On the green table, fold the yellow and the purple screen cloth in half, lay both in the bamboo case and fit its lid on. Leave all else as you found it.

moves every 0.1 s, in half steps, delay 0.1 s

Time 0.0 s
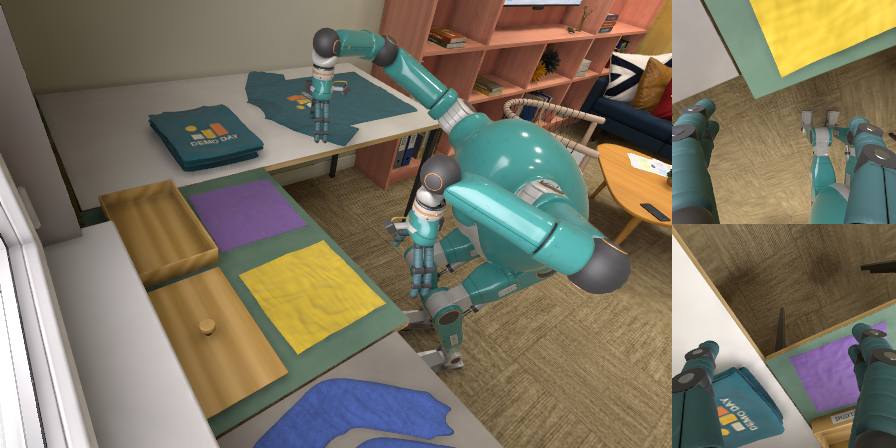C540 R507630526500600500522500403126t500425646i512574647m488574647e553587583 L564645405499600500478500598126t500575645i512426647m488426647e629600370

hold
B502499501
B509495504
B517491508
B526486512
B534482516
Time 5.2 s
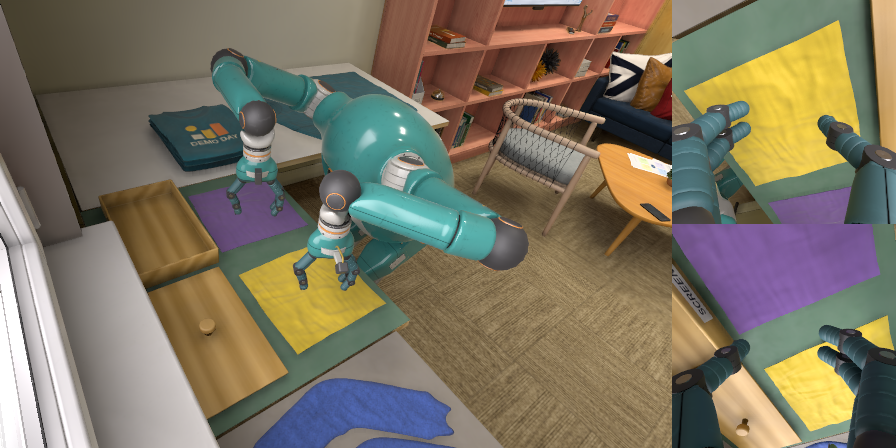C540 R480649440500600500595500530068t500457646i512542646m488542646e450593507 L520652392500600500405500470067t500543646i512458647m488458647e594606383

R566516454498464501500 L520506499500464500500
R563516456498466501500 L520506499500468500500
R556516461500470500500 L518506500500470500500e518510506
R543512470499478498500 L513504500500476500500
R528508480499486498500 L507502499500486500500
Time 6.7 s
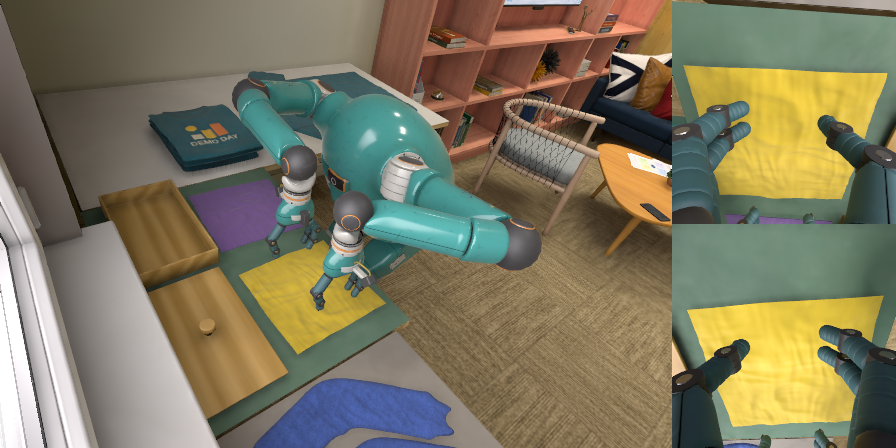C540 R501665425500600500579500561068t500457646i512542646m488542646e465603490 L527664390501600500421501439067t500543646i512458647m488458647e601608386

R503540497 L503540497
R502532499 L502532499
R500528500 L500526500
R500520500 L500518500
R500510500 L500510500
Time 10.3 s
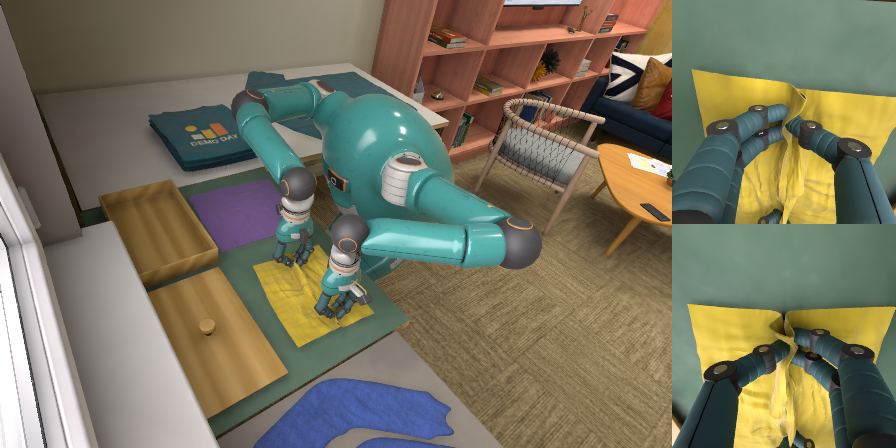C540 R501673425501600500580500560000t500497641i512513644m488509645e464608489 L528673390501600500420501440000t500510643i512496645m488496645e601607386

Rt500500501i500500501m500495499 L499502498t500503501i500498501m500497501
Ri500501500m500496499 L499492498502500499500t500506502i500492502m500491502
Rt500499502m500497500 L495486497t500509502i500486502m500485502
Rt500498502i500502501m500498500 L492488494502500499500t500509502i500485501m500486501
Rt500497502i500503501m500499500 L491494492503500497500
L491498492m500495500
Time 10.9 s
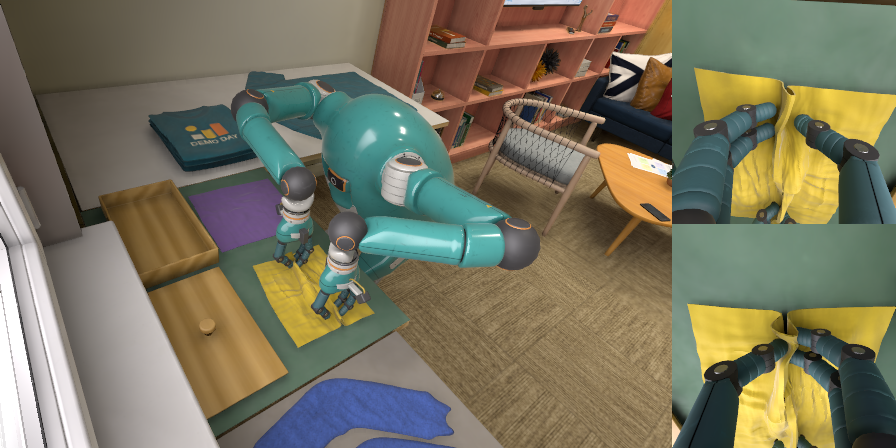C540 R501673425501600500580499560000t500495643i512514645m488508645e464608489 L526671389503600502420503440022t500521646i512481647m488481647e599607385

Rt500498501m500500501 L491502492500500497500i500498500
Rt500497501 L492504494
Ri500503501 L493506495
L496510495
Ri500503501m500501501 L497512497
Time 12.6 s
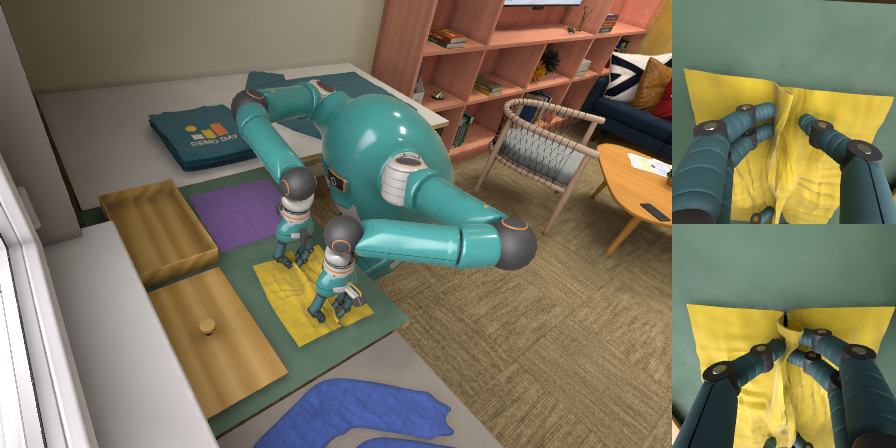C540 R501673425501600500580499560001t500493644i512515645m488508645e464608489 L526672389503600502420503440023t500525646i512485647m488485647e599607385

Lt500476491i500513494m500513494
Lt500478491i500513494m500513494
Lt500486494i500510496m500511496
Li500509497
hold
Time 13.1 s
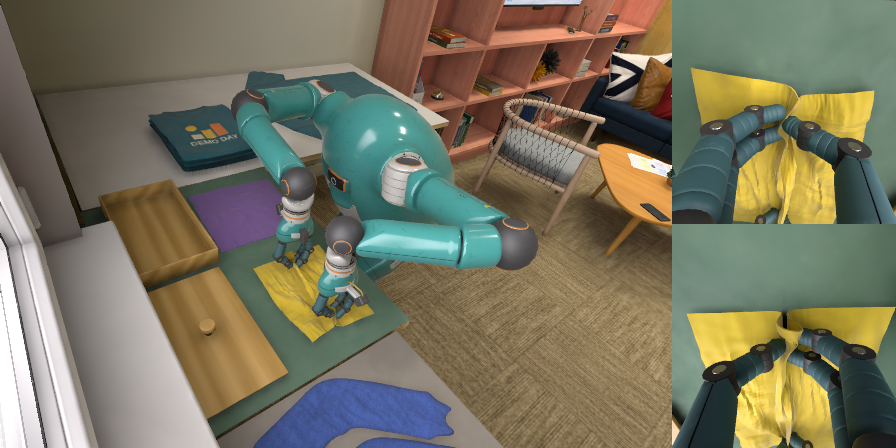C540 R501673425501600500580499560001t500493644i512515645m488508645e464608489 L527673390504600503420505440000t500507641i512493644m488494644e598607385

Lt500490496i500510497m500509497
hold
Rt500500501i500501500m500499500 Lt500493498i500507498m500507498
Rt500504499i500498500m500496499 Lm500506498
Rt500507497i500495499m500493498 Lt500494498i500506498
Lt500495498m500505498
R496500495 L497496497498500501500
R490484490t500507497 L495482494498500504500
R479460481500500503500 L483462486495500507500t500496499
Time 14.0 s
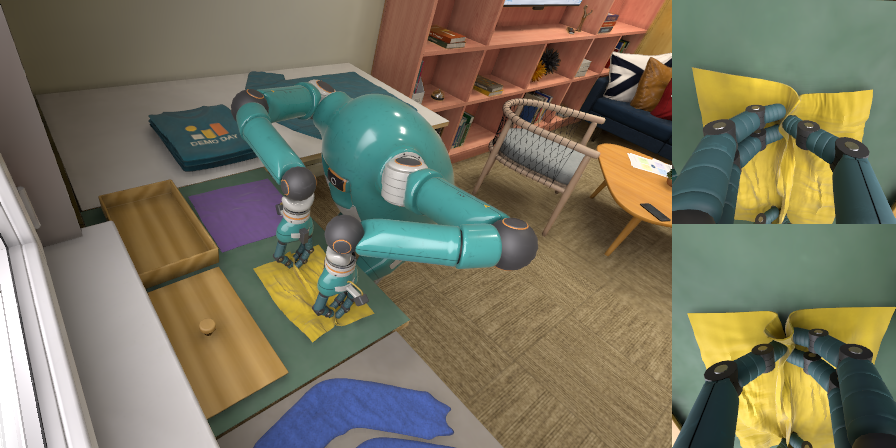C540 R501673424501600500580499560000t500495643i512512645m488508646e464607489 L526672389503600502420504440000t500507642i512494645m488494644e599607385

R465438470498500507500m500493497 L464446475490500510500i500505499m500504499
R450432461493500511500i500497499 L451440465490500513500
R440432456490500513500 L443440456490500513500i500505498m500505498
R440432456490500513500 L439440454490500513500t500495498i500506498
R447430458490500513500 L443438459490500513500m500505498
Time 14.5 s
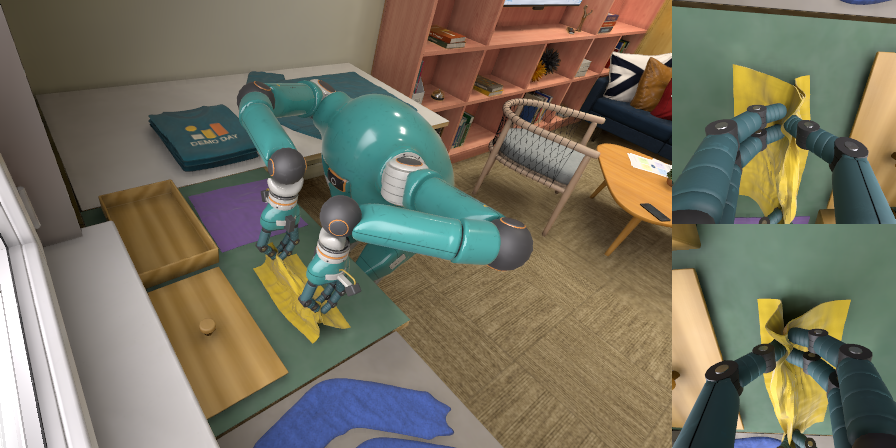C540 R488656414492600495579509560000t500495643i512511645m488508646e470600488 L514656380493600494421491440000t500508643i512494645m488495645e592605382

R459436469492500512500m500492497 L459442469490500510500
R476448481494500508500 L478450482494500508500
R493474495 L493474495
R508510506502500499500 L508510506502500499500t500494498
R525542518503500495500 L524540517503500495500
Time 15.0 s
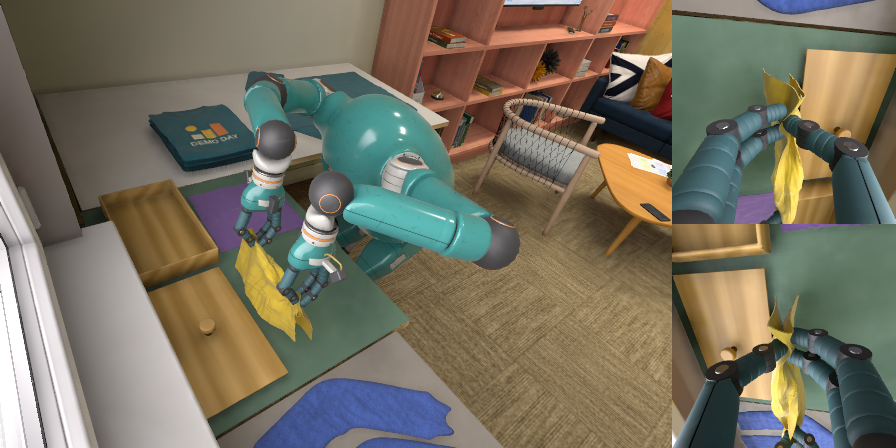C540 R481643409486598490578517560000t500495643i512511645m488508646e474596487 L507645375486598489422482441000t500508643i512494646m488495645e588604381

R541562531505500491500 L538558528505500491500m500505498
R553566539507500489500 L549562537508500488500
R558564545510500490500 L554560541510500490500m500506498
R561556546510500490500 L557552541508500491500e541510515
R561544546507500489500 L556540542508500491500
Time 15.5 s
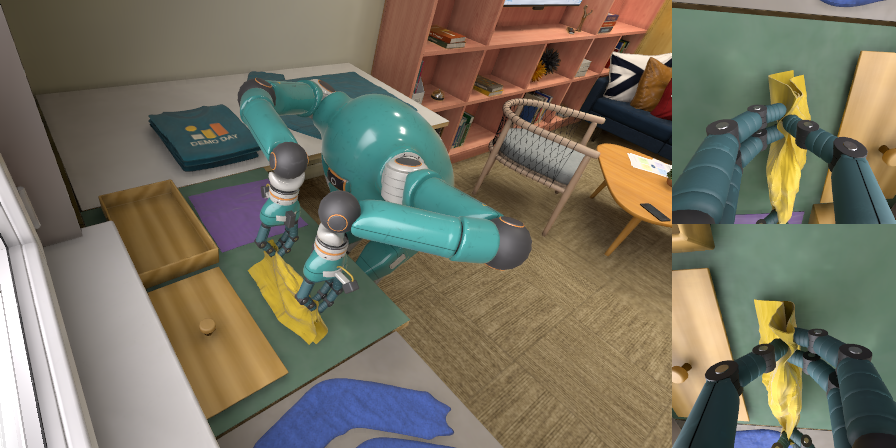C540 R494660419494600496579507560000t500495643i512511645m488508646e467602489 L519660384495600495420493440000t500508643i512494646m488495645e598606385

R554532541505500491500 L546528537506500492500
R541520531505500493500 L536520528505500493500i500507497
R525512518 L522510518
R511506507502500499500 L511504507502500499500
L501500502502500499500t500493497
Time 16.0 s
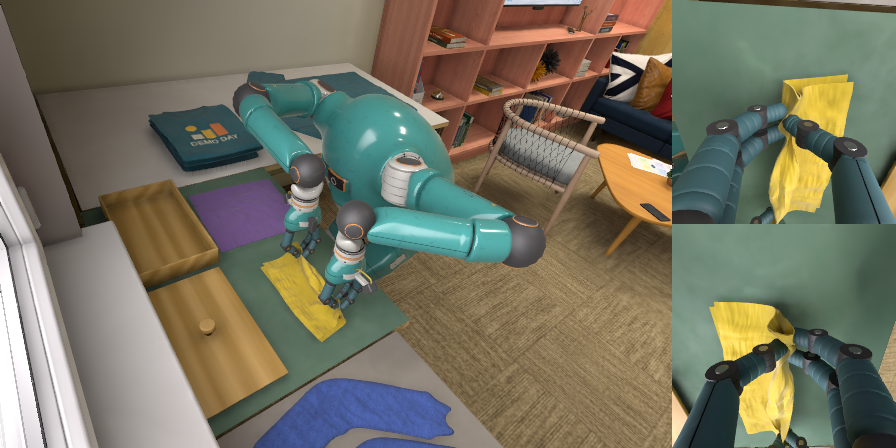C540 R505666427500600500580500561000t500495643i512511645m488508646e465603490 L529666392500600499420499440000t500508643i512494646m488495646e604607388

R498500501502500499500 L499500498
hold
hold
hold
R500486497t500503498i500501500m500496498 L500488500t500497499i500503499m500502499
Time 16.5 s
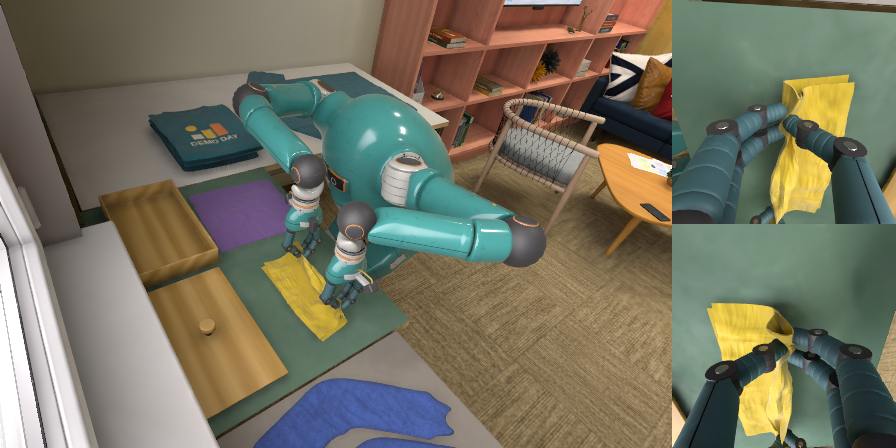C540 R505666428500600501580499560000t500495643i512511645m488508646e465604490 L529666391500600500420500440000t500508643i512494646m488495646e603607388

R500470500t500486502i500513502m500511501 L498472501t500512502i500487502m500487502
R495454507t500468502i500526502m500528501 L495452507t500529503i500472502m500472502
R486444517t500466502i500528501m500533501 L487442516t500534502i500466501m500466501
R468456537500502500500t500475500 L468456537t500524500i500475499m500474499
R450478559i500510500 L450478559500502500500
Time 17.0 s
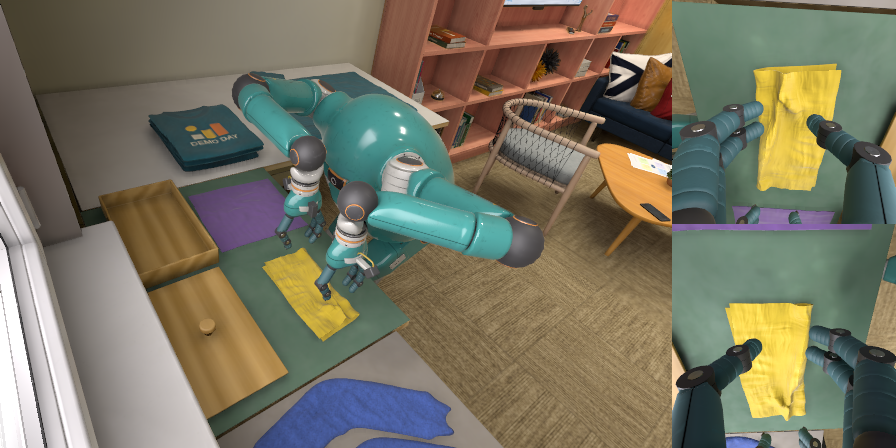C540 R502655432500600501580500560059t500462646i512538646m488537647e462597494 L526655396500600500420500440058t500539646i512464648m488464647e599606385

R438494572500502500500 L439494574i500494499
R433500579t500498500 L435500579500502500500m500498500
R434502580500502500500 L435502582
R435502582e439494584 L434502583500502500500e385480486
R432502582502502499500e447496587 L432502582e381476497
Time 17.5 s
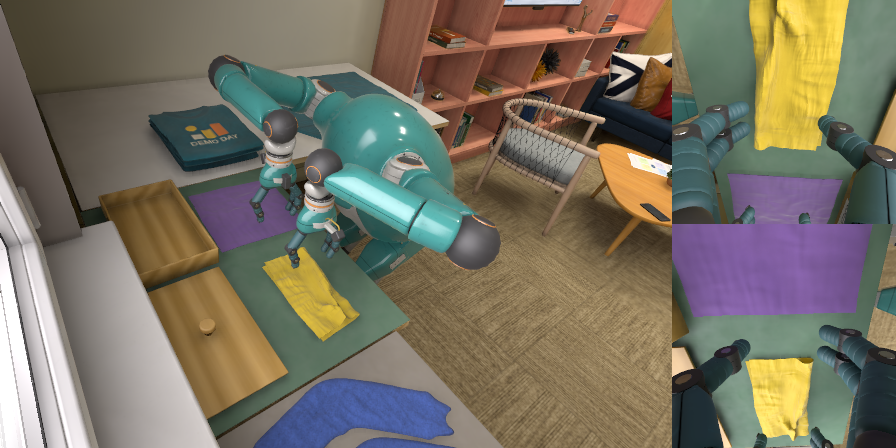C540 R484654453500600500581500559067t500457645i512542647m488541647e442596515 L508655418500600500419500441068t500543646i512458647m488458647e571602379

R432502582 L432500582500502500500e381478507
R432502582503502500500 L434502580
R432502582 L434502580
R434502580500502500500 L432502582501502502500
R434502580500502500500 L432502582e395484545
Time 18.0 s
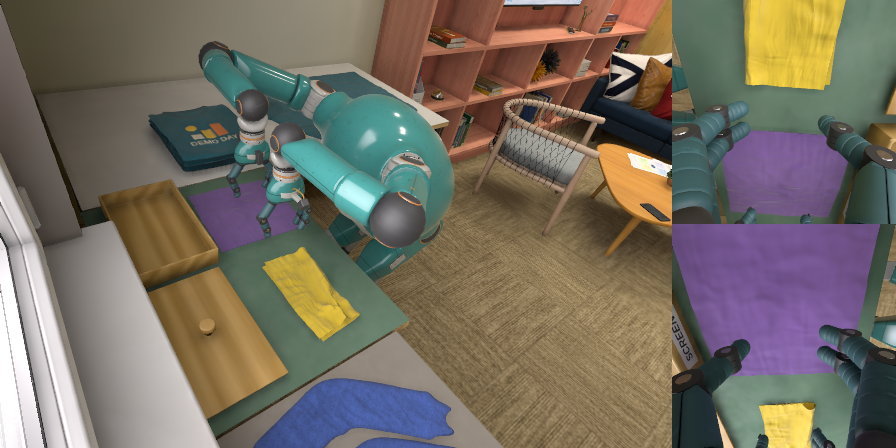C540 R466655476500600500582500557068t500457645i512542647m488541647e431598542 L489655440501600500418500443068t500543646i512458647m488458647e538598384

R437502575 L439502576501502502500e407488548
R445502566501502502500 L448502566500502500500e423492545
R460502549 L460502549e444498536
R474500532 L473500530
R489500515 L487500513
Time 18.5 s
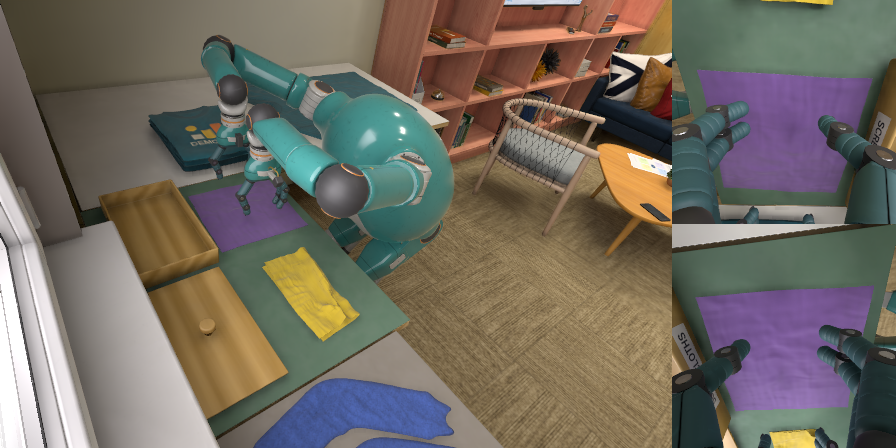C540 R452656492500600500583500556068t500457645i512542647m488541647e429600562 L476655456501600500417501444068t500543646i512458647m488458647e519595395

hold
L500500500
hold
R500502500 L500504500500502500500
R502516499500502497500 L502518499
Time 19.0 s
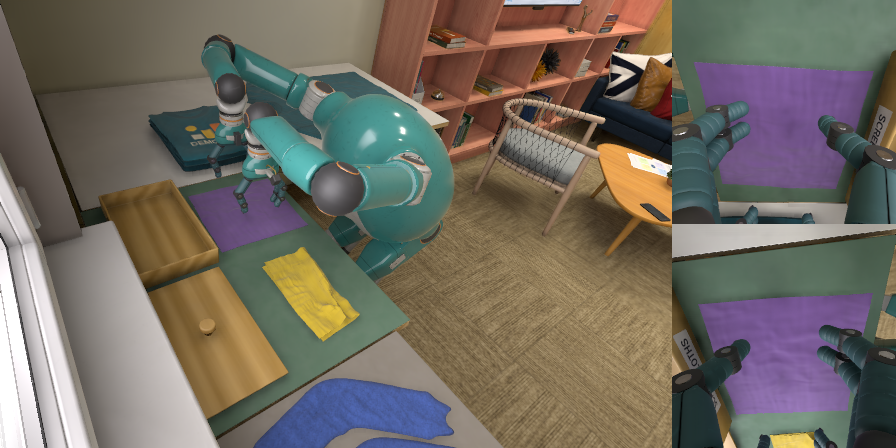C540 R452656492500600500583500556068t500457645i512542647m488541647e429600563 L476655457500600500417500444068t500543646i512458647m488458647e518596396

R503534497 L503534497500502500500
R505550496502502499500 L502548496
R503556495e492522491 L503556495501502502500
R503550497e495516494 L502550496
R503538500499502498500 L502536499
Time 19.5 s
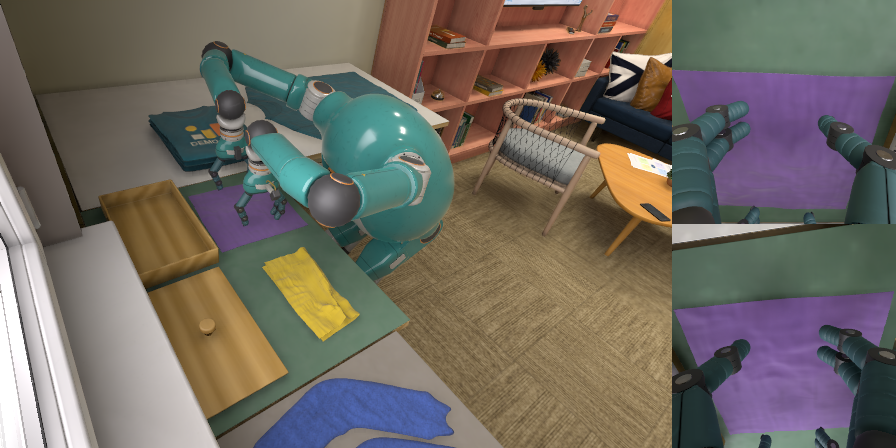C540 R453668491501600501583498555068t500457645i512542647m488541647e427605561 L476668456500600501416500445068t500543646i512458647m488458647e517602394

R501530502 L500530500
R500524500500500500500 L500526500
R500516500 L500516500
hold
L500504500
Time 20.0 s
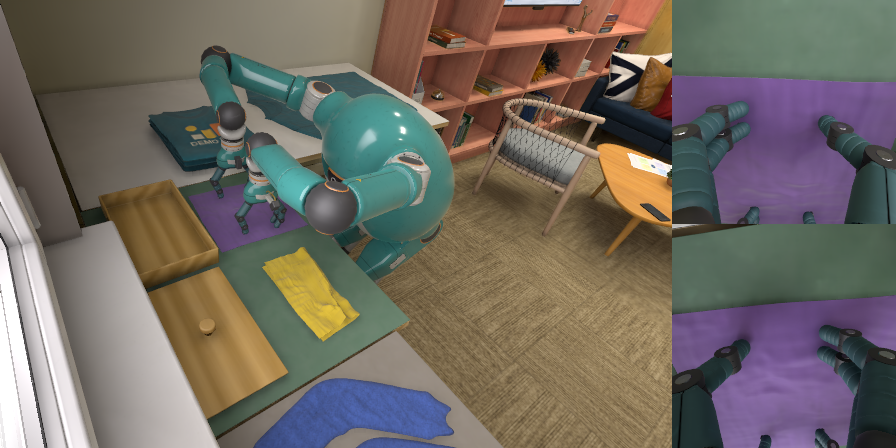C540 R453673491501600501584499554067t500457645i512542647m488541647e427608561 L476673456500600501416500445068t500543646i512458646m488458646e516604393

Rt500499500
hold
Rm500501500 L500504500500500497500
R500504500 L500506500
hold
Lm500499500
hold
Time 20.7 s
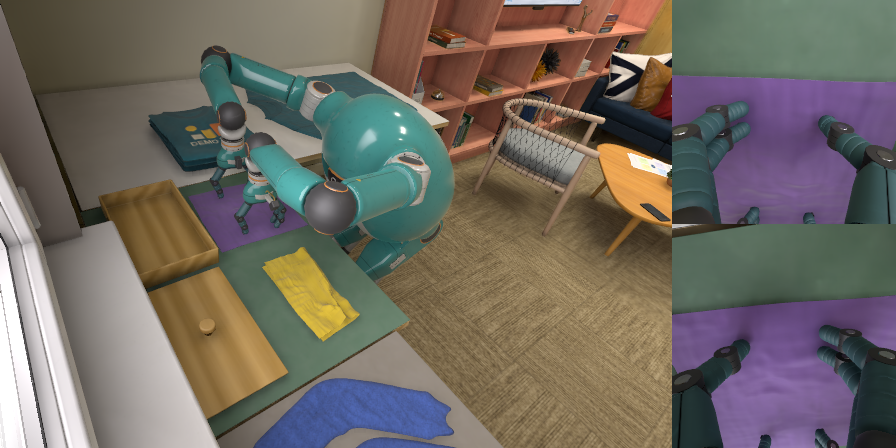C540 R453673491501600501584499554068t500457645i512542647m488541647e427608561 L476673456501600501416501445068t500543645i512458646m488458646e516605394

Rt500499501
Rt500504501i500496500m500496500 Lt500496500i500504500m500504500
Rt500512500i500488500m500488500 Lt500488500i500512500m500512500
R500506500
Rt500500499i500488500m500488500 Lt500488500i500512500m500512500
Rt500497500i500488500m500487500 Lt500488500i500512500m500512500
Ri500487500m500487500 L502504499t500488500i500512500m500512500
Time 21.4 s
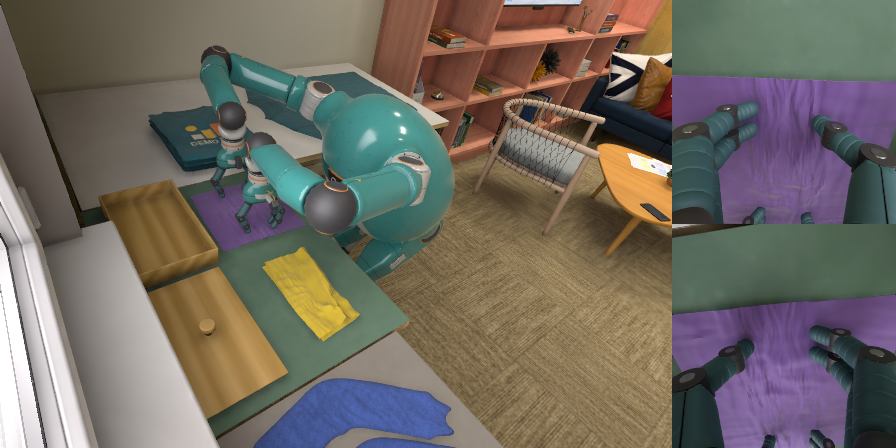C540 R454673491502600501584498554054t500460645i512530647m488531647e427608561 L476673456500600501416501445049t500535646i512470647m488468647e516605394

Ri500487499m500499499 Lt500487500i500512500m500512500
R496506498i500486499 L500506500t500487500i500513500m500513500
R496504498t500505499i500498498m500493498 Lt500486499i500512500m500513500
Rt500513498i500494497m500487497 Lt500487499i500507500m500506500
R499504498t500522495i500490495m500481495 Lt500493499i500505499m500506499
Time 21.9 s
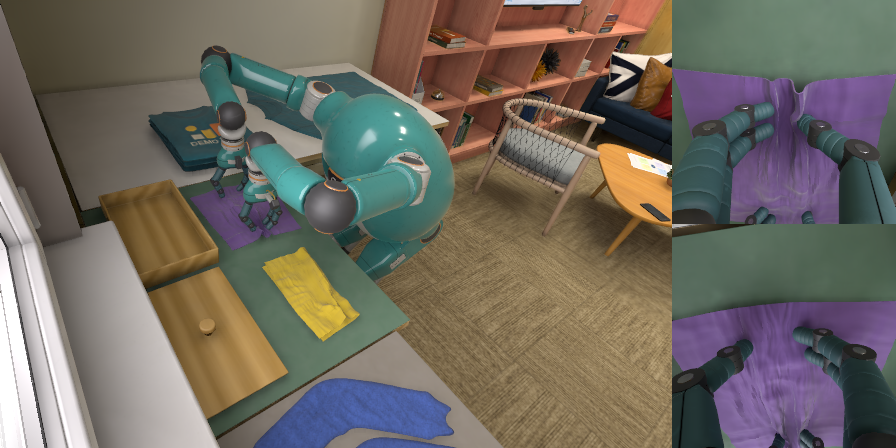C540 R453673491501600500584499555041t500463645i512517645m488524646e427608561 L476672456501600501416501445017t500519646i512485647m488484647e516604394

R501506502t500523495i500487496m500483496 L503506497t500495498i500504498
R501504502t500518496i500488497m500486497 Lt500487495i500510496m500511496
Rt500512497i500490498m500489498 Lt500481491i500515494m500515494
Rt500509498i500491498m500491498 Lt500482491i500514494m500515494
R500504500t500507499i500491499m500492499 L499504498t500489495i500510496
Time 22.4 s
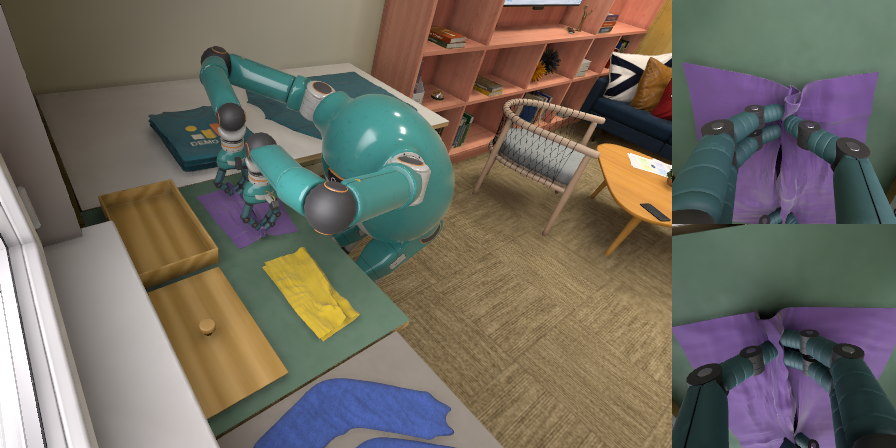C540 R453674491502600501584498555000t500488640i512501641m488503641e427608561 L477673456501600501416501445000t500507641i512494644m488493644e516605394

R500506500t500507498i500492498m500493499 L499504498t500493497i500507497m500508497
R500508500t500508497i500491497m500492498 L499506498t500495498i500506498m500506498
Rt500509497i500490497m500492498 L499506498t500496499i500505499m500505499
Rm500492497 Lt500498500i500504500m500504499
Rt500510497i500490496m500492497 Li500503500m500503499
R497508500t500509497i500491496m500493497 Lt500500501i500502500m500502500
R497506500t500507498i500492497m500494498 Lt500501501i500501500m500501500
Rt500504499i500494498m500495499 Lt500502502i500500501
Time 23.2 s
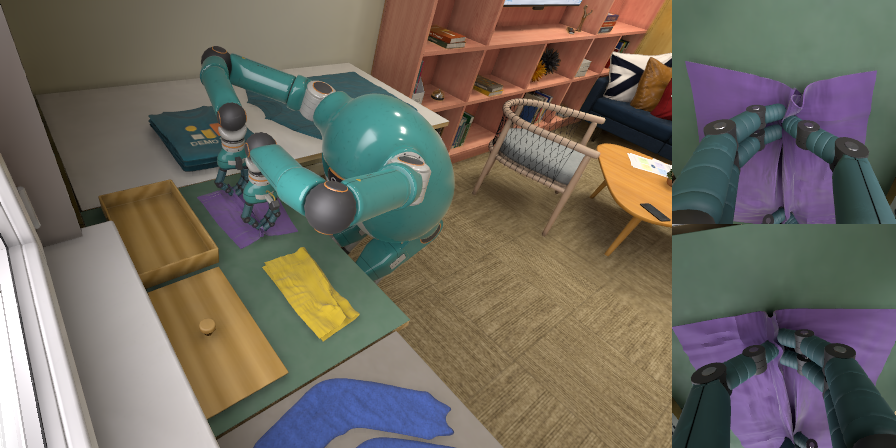C540 R453673491502600501584498555000t500488642i512499644m488501644e427608561 L476673456501600501416501445000t500508643i512494645m488492645e516605394

Rt500502500i500495499m500497500 Lt500503502i500499501m500500501
Rt500500501i500497500m500499501 Lt500503502
Rt500499501i500498500m500500501
Rt500498502i500499501m500501501 Lt500502501
Rt500498501 Li500498501m500499501
R497498500t500497501i500504501m500505501 Lt500502501
R500490500t500495502i500513502m500512502
R501488502t500495501i500519501m500516501
Rt500496501m500514501 L502506499500500500500
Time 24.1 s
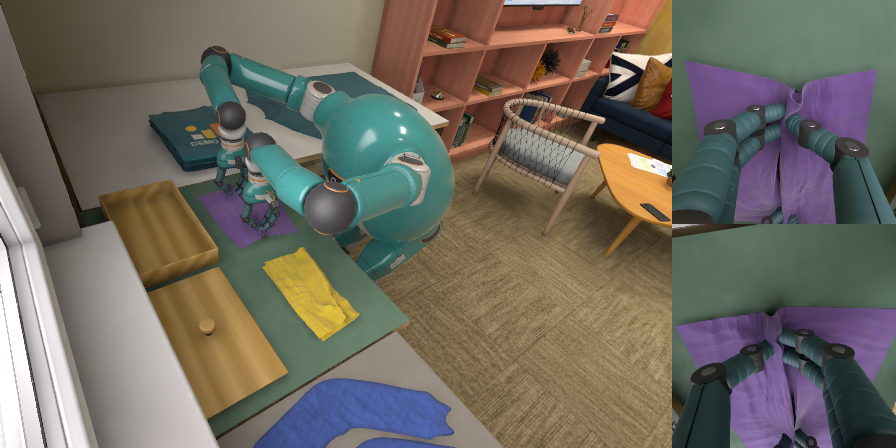C540 R454672491502600501584498555007t500483645i512506646m488508646e427607561 L476673456501600501416501445001t500510644i512493645m488492646e516605394

R503498500
R504502502m500504500
R504506502i500502500
R501510502
R500510500
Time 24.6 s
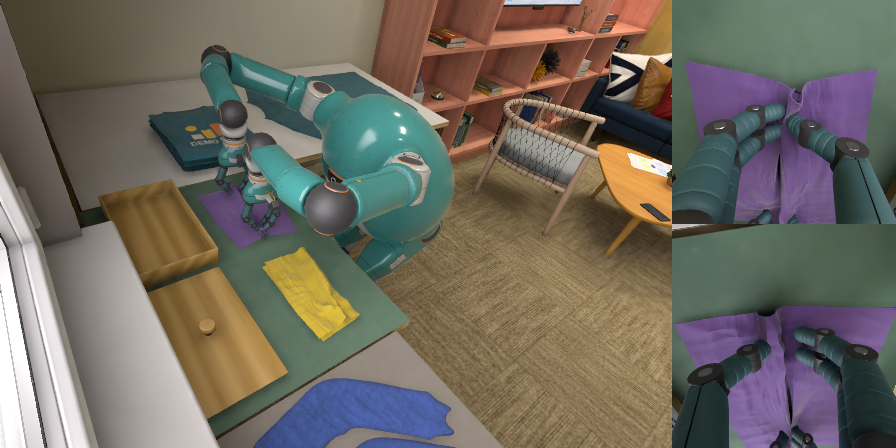C540 R454672492502600501584498555022t500480645i512519647m488519646e427608561 L476673456501600501416501446001t500511645i512493645m488492646e516605393

R499510498
hold
R500508500t500499501
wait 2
R496508498t500503501i500495500m500496500
R489508493
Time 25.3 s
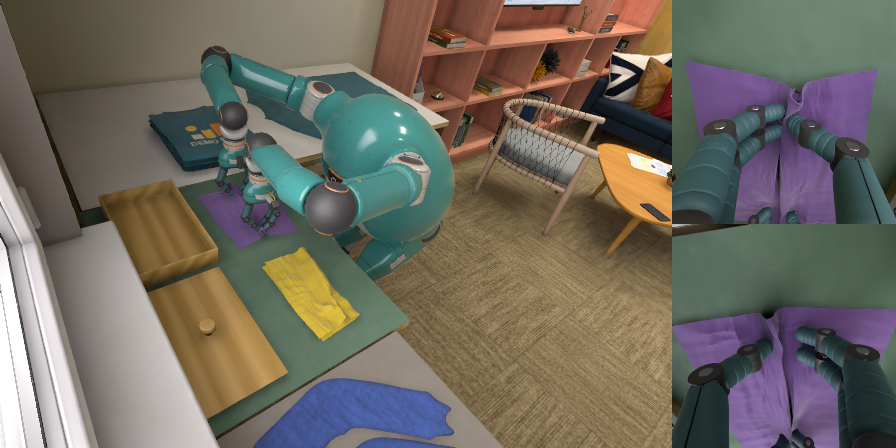C540 R454673492501600501584499555021t500482645i512520647m488519646e427608561 L476673456501600501416501446001t500511645i512493645m488492646e516605393

R488506492t500504500i500499500m500495500
R489508493t500503500m500495500
R491508495t500504499i500493498m500498499
R495506497t500511496i500485496m500493497
Rt500517491i500478493m500488494
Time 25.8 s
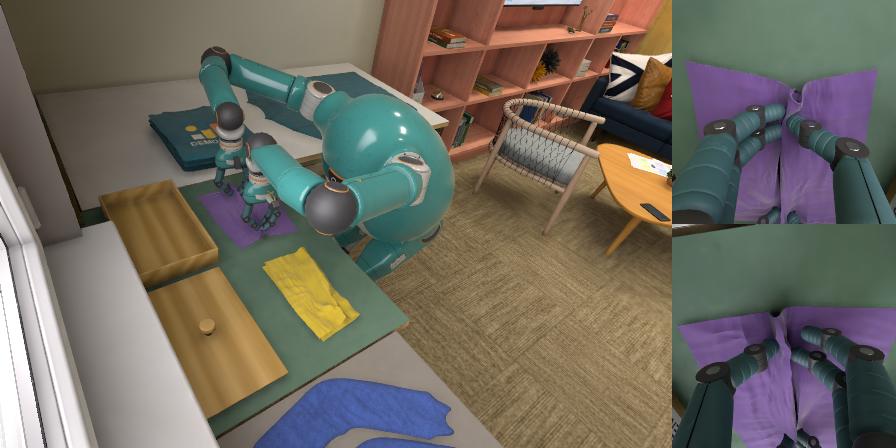C540 R452673491502600501584498554010t500489644i512520647m488512645e427608560 L476673456501600501416501445001t500511645i512493645m488493646e516605393

Rt500517491i500481493m500487494
Rt500511495i500488496m500490497 Li500499501
Rt500509496i500492498m500491497
Rt500508497i500493498m500492498
Rt500507497i500494498m500493498
Rt500504499i500496499m500495499
Rt500503499i500497499m500496499 Lt500498500i500501500m500501500
Ri500496499m500495499 Lt500495498i500504499m500504499
R497502500501500502500t500504499 Lt500491496i500507497m500507497
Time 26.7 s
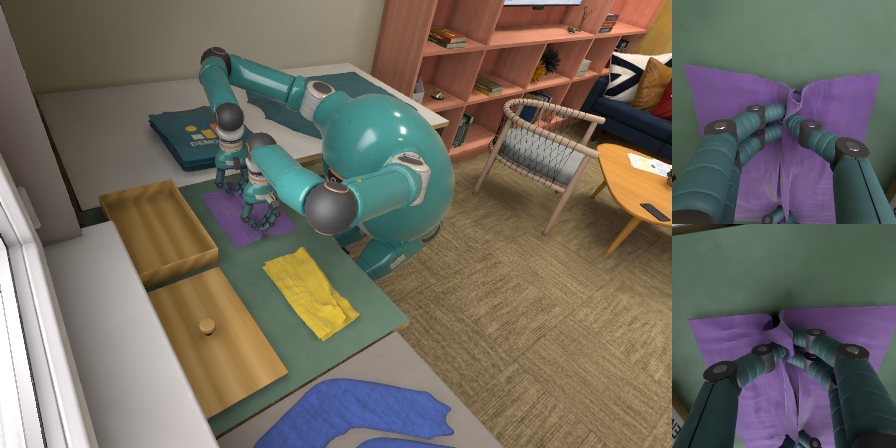C540 R452673491502600501584498555000t500495642i512509645m488508645e427608560 L476673456501600501416501446001t500510645i512493646m488492646e516605393

hold
R496494498t500505498m500495498 L495498497i500506498
R493478495498498501500i500495499m500494498 L488480492497500500500
R481456487497498505500 L473460483495500504500
R464436475495500509500t500505498 L457444473494500508500
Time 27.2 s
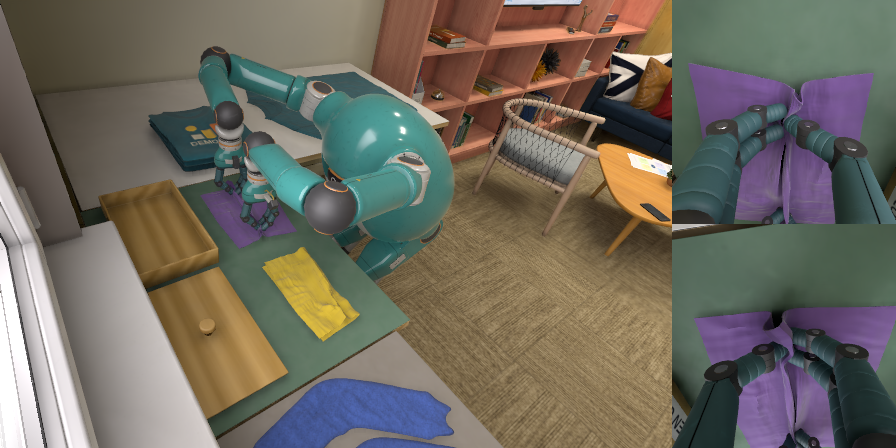C540 R451670490500600500583500555000t500495643i512509645m488508646e427606560 L475670455501600500416501446000t500508644i512495645m488494645e516603394

R451428465493500511500i500494498 L445438465493500511500
R440428459492500512500t500506498 L439442460492500512500
R439430460491500515500 L437442458490500513500
R444428463491500515500m500493497e510468484 L442440465490500513500
R460434473493500511500t500506497 L458442475492500512500
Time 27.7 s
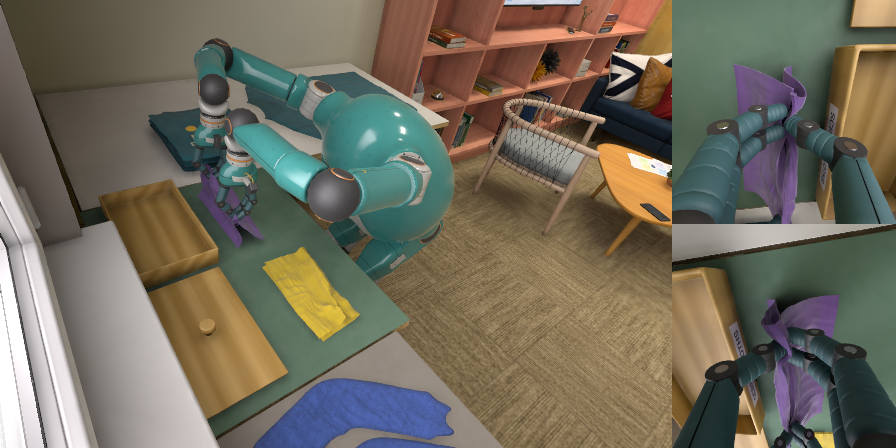C540 R436650480489599493583513555000t500496643i512509646m488508646e429599556 L459653445490599493417488446000t500508644i512495645m488494645e517597396

R479448487495500507500 L477452485
R497478497 L495478497
R511514507502500499500 L511514507
R525544518503500495500 L527542517503500495500e505506493
R543564530505500491500 L542558525505500491500e502516490
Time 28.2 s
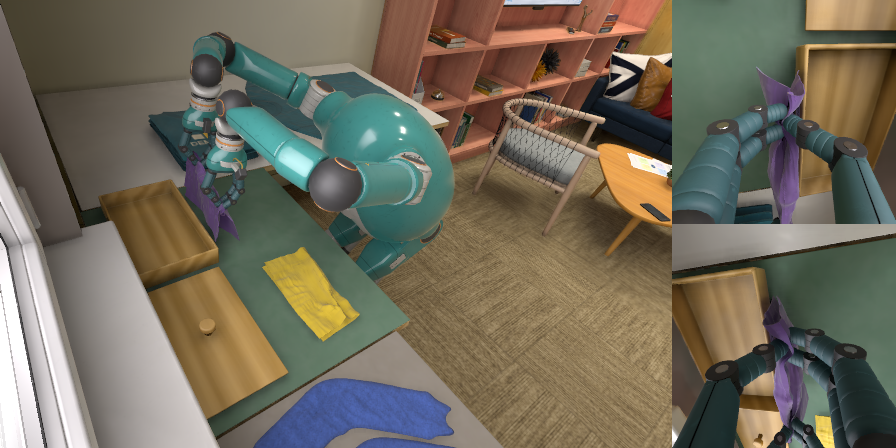C540 R434644478486599491582516555000t500496643i512509646m488508646e429598556 L456648443487599491417484446000t500508644i512495645m488494645e517595397

R557568538507500489500 L551560533507500489500e500522490
R564566543508500488500 L555558535508500488500
R564558543507500489500 L558550535508498488500
R564546543507500489500e499510511 L556538537507500489500
R557532538506500492500 L549528532505500493500
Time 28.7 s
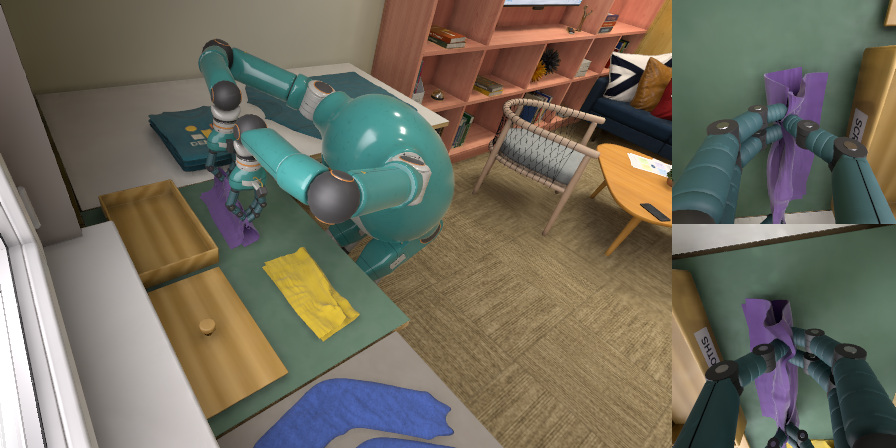C540 R450662489496600498583505555000t500496643i512509646m488508646e428603561 L471663453497600497416496445000t500508644i512495645m488494645e517601395

R544520528503500495500 L537518524503500495500
R527512517502500496500 L523508512
L508504506
L501502502502500499500
hold
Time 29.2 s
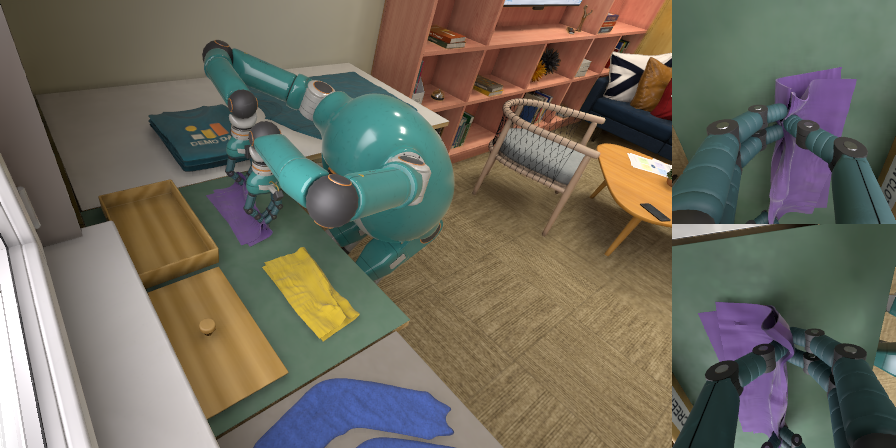C540 R458666494499600500583501555000t500496643i512509646m488508646e428604562 L478667457500600499416500445000t500508644i512495645m488494645e516602394

hold
R503492503t500504498i500496498m500495498 L507490502t500496498i500503498m500503498
R505480509t500492501i500505500m500505500 L515478506t500506500i500492500m500493500
R509466514t500480502i500515501m500516501 L526462510t500517502i500481502m500482502
R510458515500502497500t500477502i500518501m500519501 L531452513500498500500t500520502i500478501m500479501
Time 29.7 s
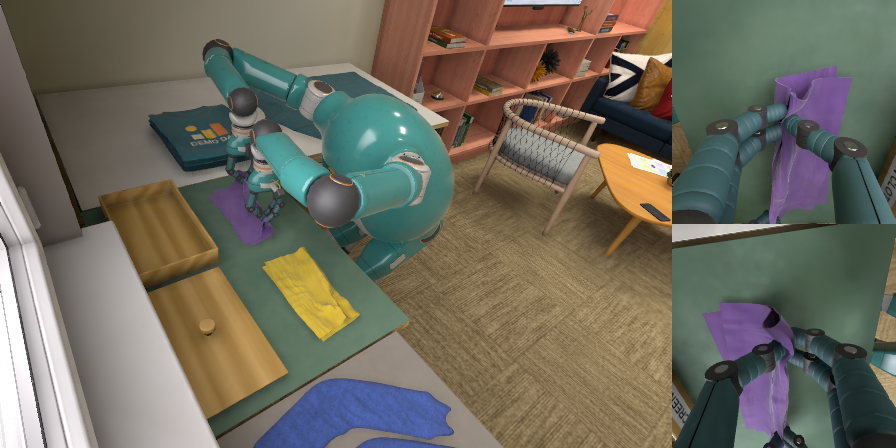C540 R459663496499600500583500555002t500492644i512511646m488510646e428602564 L480664458500600500416500445002t500511643i512492645m488491645e518599394

R510464512t500483501 L527456511i500484501m500484501
R508474509m500508500 L519470508m500492500
R504486505 L511486504t500503500
hold
hold
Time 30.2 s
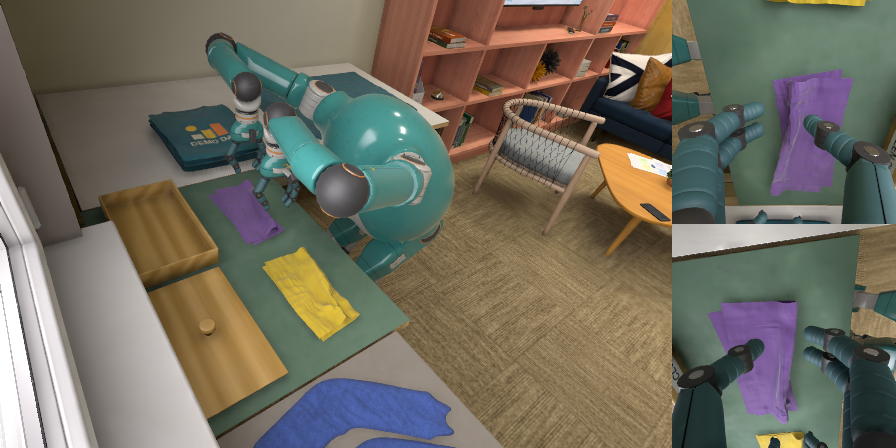C540 R461655498500600500584500555040t500471645i512528647m488528647e429599566 L486655460500600500417500445039t500529645i512473647m488472646e520595394

hold
R509512505 L493514498500502500500e498500501
R520528512500502500500 L486528496
R531544519498504501500e498508501 L481546492502504499500
R535554520e497508500 L481558492503504500500
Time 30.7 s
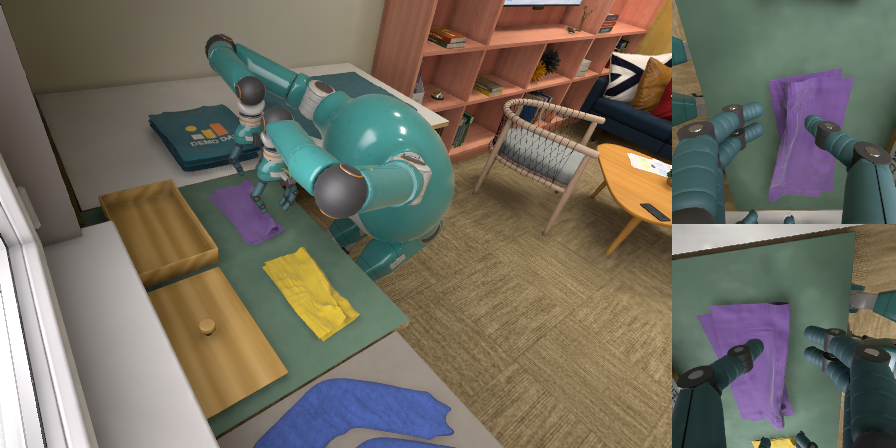C540 R465661501500600500584500554040t500471645i512528647m488528647e429601566 L483661460501600500416501446040t500529645i512473647m488472646e519598394

R519550510e495518494 L494556499
R499542498 L509544508500502500500
R487530490500502500500 L519526513
R481518487 L520512515
R483514488500500500500 L516510510
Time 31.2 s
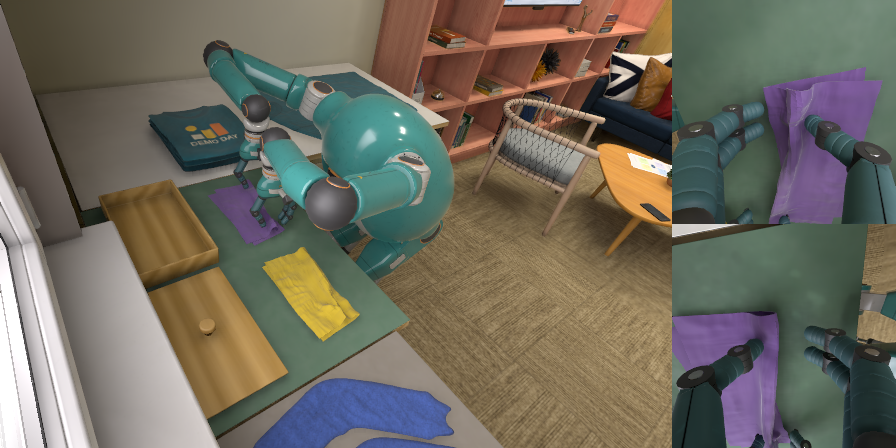C540 R465671500499600500585501553040t500471645i512528647m488528647e428605564 L485671462501600501415501448040t500529645i512473647m488472646e516603394

R489514493 L511512507
R495510497 L505508503
hold
hold
R497502500t500503501i500496500m500496500 L500504500t500496500i500504500m500504500
R489502493t500511501i500488500m500488500 L491504495498500501500t500488500i500512500m500512500
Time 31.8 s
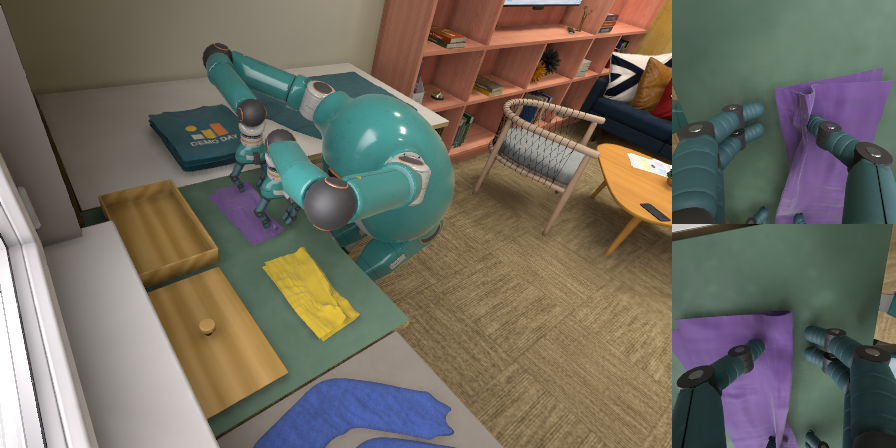C540 R464673499500600500585501553039t500472645i512528647m488528647e427607564 L486672462500600500415500448041t500530645i512473647m488472646e516603394

R481502490t500511500i500488500m500488500 L484506490498500504500i500512500
R484504490t500510500i500488500m500488500 L484504490t500488500i500512500m500512500
R488504492t500507498i500494498m500494498 L488504492t500495500i500506500m500505500
R489502493t500514494i500488495m500488495 L489504493t500495500i500506500m500505500
R489502493t500519491i500484493m500484493 L488504492t500496499i500504499m500503499
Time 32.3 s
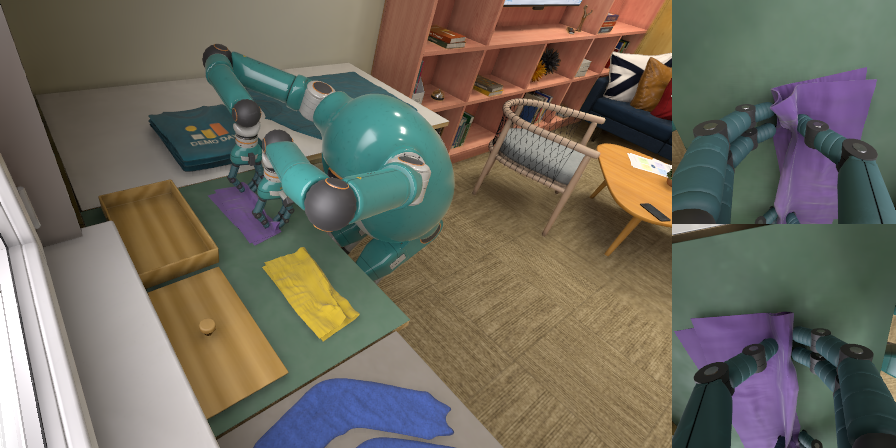C540 R460673497500600500585501553009t500488644i512513646m488513646e427607564 L483672461498600499415498448015t500517645i512483647m488485647e516603394

R486502493 L485504491t500489496i500512496m500509497
R488502495t500511495i500490497m500490497 L488504492t500482492i500517493m500515494
R491502495i500491497m500492497 L492502494t500484492i500515494m500514494
R493504495t500508496i500492497m500493497 L492500494t500490496i500509497m500510497
R495504497t500507497i500494498m500494498 L495502497t500494497i500506498m500507497
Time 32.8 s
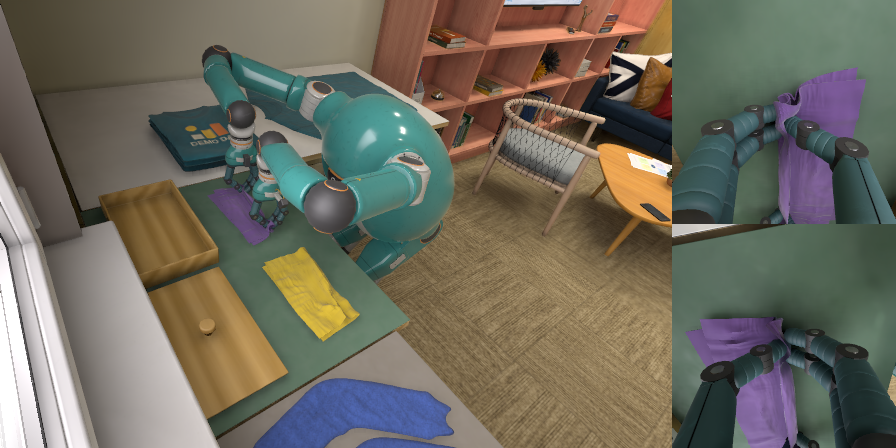C540 R457673495500600500585500553000t500494642i512508644m488508644e427608563 L481673459498600500415498448000t500507642i512493644m488492645e516604394

Rt500504499i500495499m500496499 L499504498t500496499i500504499m500505499
Rt500503499i500497499m500497499 Lt500498500i500502500m500504499
Rt500502500i500497500m500498500 L499504498t500500501i500501500m500502499
Rt500500501i500499500m500499500 Lt500501501i500500501m500501500
Rt500499501i500500501m500500501
Ri500499500m500499500
Rt500503499i500496499m500496499 Lt500497499i500503499m500504499
R500502500t500505498i500494498m500495498 L499502498t500494497i500506498m500507498
R495488497498500501500m500495498 L495488497498500501500
